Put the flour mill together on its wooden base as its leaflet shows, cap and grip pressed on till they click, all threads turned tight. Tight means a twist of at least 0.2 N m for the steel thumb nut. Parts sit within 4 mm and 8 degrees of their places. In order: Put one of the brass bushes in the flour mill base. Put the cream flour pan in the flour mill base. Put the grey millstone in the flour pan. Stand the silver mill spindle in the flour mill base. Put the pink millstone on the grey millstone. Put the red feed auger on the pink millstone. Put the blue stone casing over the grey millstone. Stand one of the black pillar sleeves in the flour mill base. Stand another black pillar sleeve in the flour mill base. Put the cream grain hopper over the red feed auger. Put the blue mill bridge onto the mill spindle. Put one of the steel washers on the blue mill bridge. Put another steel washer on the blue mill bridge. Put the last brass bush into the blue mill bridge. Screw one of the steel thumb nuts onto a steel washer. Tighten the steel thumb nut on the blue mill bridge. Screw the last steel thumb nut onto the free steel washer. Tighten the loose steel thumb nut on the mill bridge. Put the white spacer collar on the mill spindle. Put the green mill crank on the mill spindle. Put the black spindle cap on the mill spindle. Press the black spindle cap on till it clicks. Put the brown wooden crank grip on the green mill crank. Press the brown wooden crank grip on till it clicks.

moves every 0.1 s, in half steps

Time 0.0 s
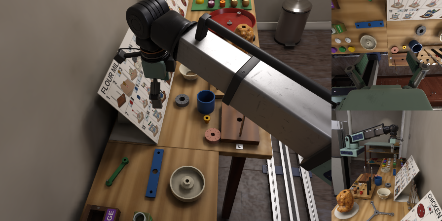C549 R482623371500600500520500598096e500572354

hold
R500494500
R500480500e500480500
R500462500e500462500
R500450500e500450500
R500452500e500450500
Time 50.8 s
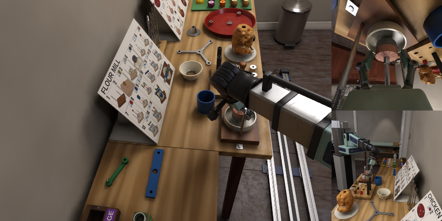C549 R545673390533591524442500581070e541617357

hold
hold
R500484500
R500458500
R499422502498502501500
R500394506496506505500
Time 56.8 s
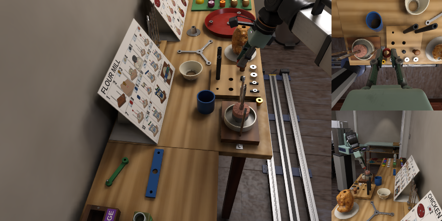C549 R550644422465593506517500599022e576591392

R490452377
R490458377
R490470385
R493488405
R495500434
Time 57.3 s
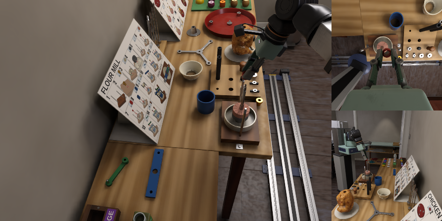C549 R548635397465593506516500599022e576585368

R497504466
hold
R501502498
hold
hold
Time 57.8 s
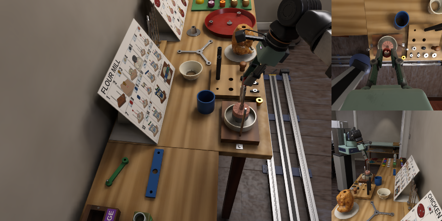C549 R548636390465593506516500599022e576585364

hold
R499506502500502500500
R499512502499504502500
R499518502
R500522500
R500538500502502501500
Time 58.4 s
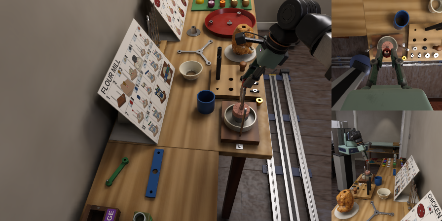C549 R548638391464593506518501598022e576587364

R500556500
R500574500
R500580500
R500580500
R500574500
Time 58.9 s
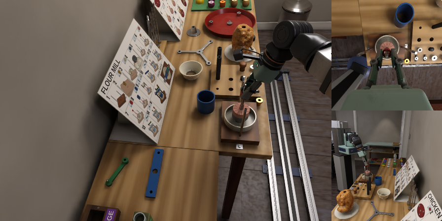C549 R548653391464593507519500598022e576599363

R500556500
R500540500
R500526500
R500520500
R500514500
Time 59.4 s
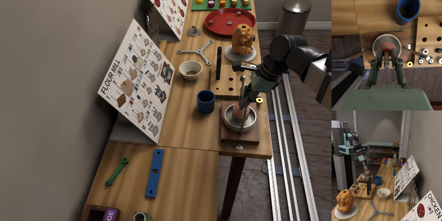C549 R548661391464593507519500598022e576607363

hold
hold
hold
R500506500
R500514500
R500520500
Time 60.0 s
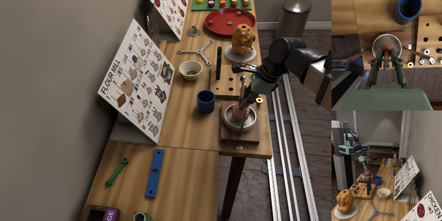C549 R548664391464593507519500598022e576608363

R500522500
hold
R500508500
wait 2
R500502500500500500540
R500502500500500500540
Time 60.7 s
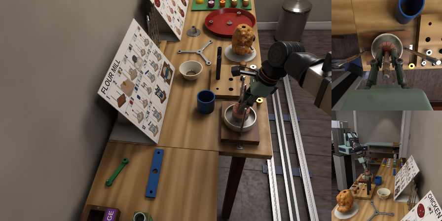C549 R548666391464593507519500598022e576611363

R500502500500500500540
R500502500500500500540
R500500500500500500540
R500498500500500500527
hold
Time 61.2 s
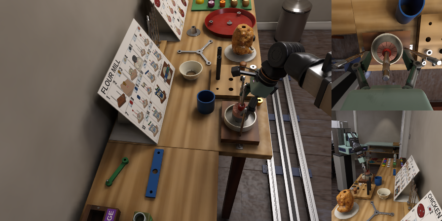C549 R548667391464593507519500598081e576611363

hold
R500488500
R500464500
R500432500501500498500
R500402500499500496500
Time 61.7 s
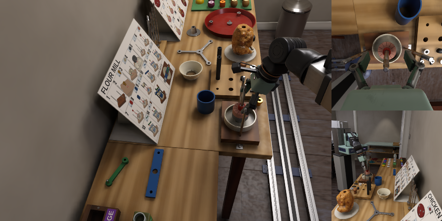C549 R548661391464593507519500598086e576606363

R490394508497500487500
R474404520494500476500
R455438535493500465500
R442476546491500458500
R433510554492500454500
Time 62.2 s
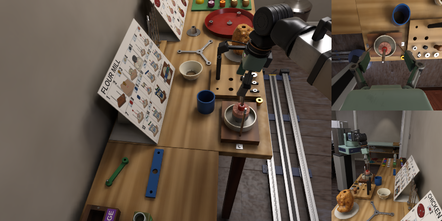C549 R542644395481598504519500598086e563590370

R428534557492500454500
R427552557492500454500
R427564557492500454500
R429572555492500454500
R431580554492500454500
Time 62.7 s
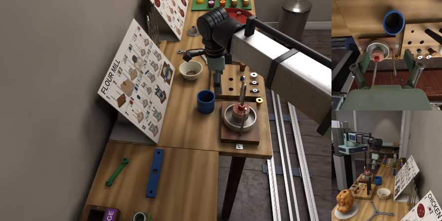C549 R527655407515599497519500598086e531599388

R442580546493500459500
R455574535493500463500
R471556521495500472500
R487532511
hold
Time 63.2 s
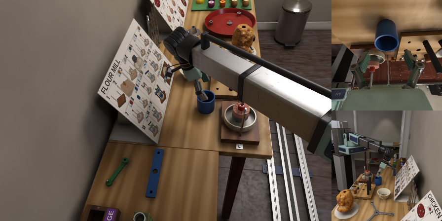C549 R518669415540592493519499598086e510614398

hold
hold
R500516500
R500530500498500499500
R500544500
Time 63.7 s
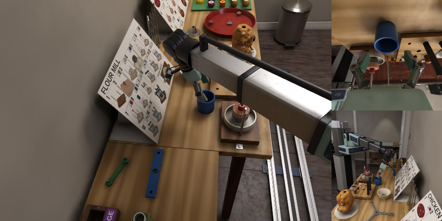C549 R518671415540591493519500598086e510616399

R499548502
R500544500
R500540500
R500526500
hold
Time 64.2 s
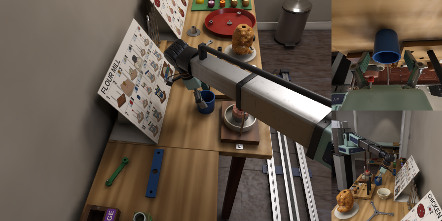C549 R518680415540591492519500598086e509624399

hold
hold
R500500500500500500475
hold
hold
hold
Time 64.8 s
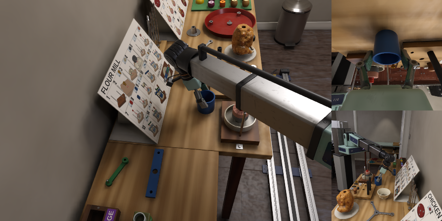C549 R518680415540591492519500598070e509625399

hold
hold
R500496500
R501474498500498500500
R502442499500496500500
R506404493500490500500
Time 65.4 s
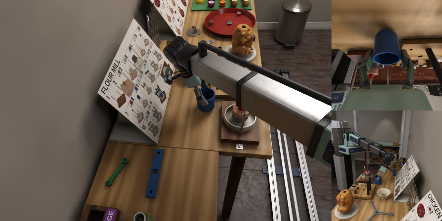C549 R518677415540591492518500598069e509622399

R513380489500484500500
R522368481500478500500
R530366475500474500500
R538368469500472500500
R543372462501468498500
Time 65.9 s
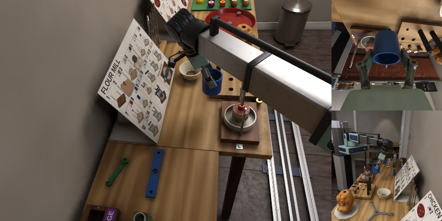C549 R522650411540592499502500600069e514598391

R551378456501466498500
R557384451501462498500
R562392446500458500500
R567402444500456500500
R568424440500454500500
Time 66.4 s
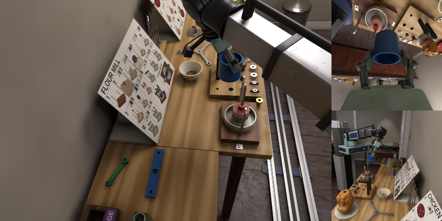C549 R536624399538592512471500596069e527577374

R566452441501454498500
R557502451501454498500
R543548462501458498500
R527586478501472498500
R511604489500486500500
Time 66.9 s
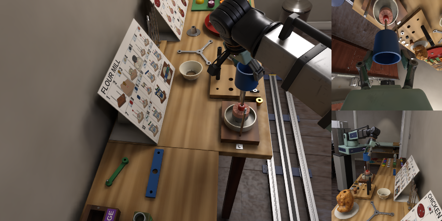C549 R546629390534591523445500583069e540579358

R503610497
R500610500
R500600500
R498584499
R498552499
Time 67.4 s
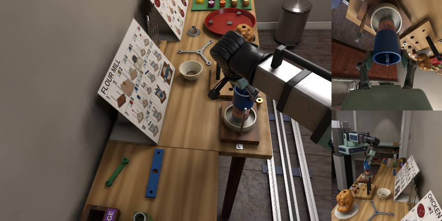C549 R546651390534591523444500583069e541598357

R499524498
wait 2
R500498500
R500500500
R501514502498500499500
R501528504
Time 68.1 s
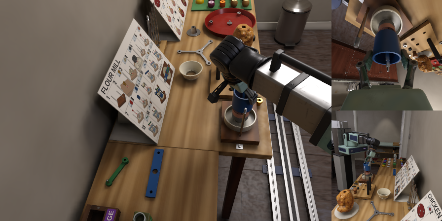C549 R546653390534591523444500583069e541601357

R501532504
R501526502
R500518500
R500514500
R500510500
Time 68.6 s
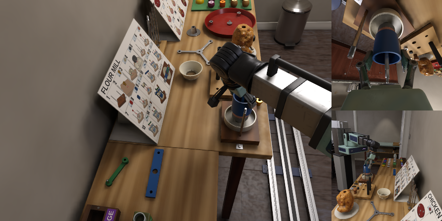C549 R546659391534591522444501583069e541605358

hold
hold
hold
R500510500499500502500
R500520500
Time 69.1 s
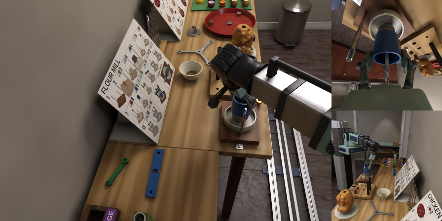C549 R546660391533592522444500583069e541606358

R500524500
R500520500
R500524500
R500534500
R501544498
